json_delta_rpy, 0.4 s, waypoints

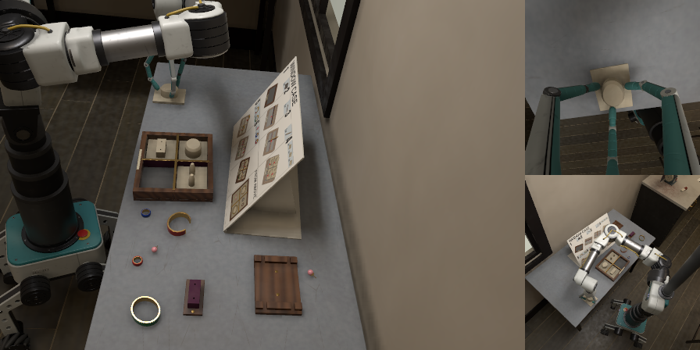R 432 84 853, 0 0 -100, -86 -50 0, 56, tips 0 -34 199, 30 17 199, -30 18 200. Base. Camera 124 -1174 1707, 36 64 -68, 92 -38 12

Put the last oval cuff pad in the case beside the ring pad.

{"arm": {"position": {"x": 0.0, "y": 0.1, "z": -0.2}, "rotation": {"roll": 0.1, "pitch": 0.1, "yaw": -0.9}, "grip": 0.26, "thumb": {"thumb_x": 0.0, "thumb_y": 4.0, "thumb_z": 0.0}, "index": {"index_x": -4.0, "index_y": -2.0, "index_z": 0.0}, "middle": {"middle_x": 5.5, "middle_y": -3.3, "middle_z": 0.0}}, "base": {"forward": 0.0, "left": 0.2, "turn_left": 0.0}}
